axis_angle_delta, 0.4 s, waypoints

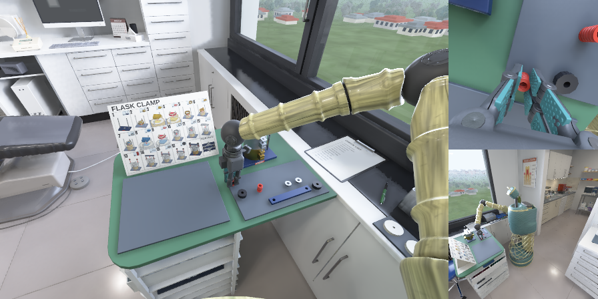R 675 -87 38, 1 0 -100, -96 -27 -1, 15. Base. Head -5 40. Camera 135 -8 657, 76 -7 -64, -9 -100 0

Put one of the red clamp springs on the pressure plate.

position: 5.8 -2.1 14.5; gripper: 1.0
base: 0.0 0.0 0.0
head: -0.1 0.0
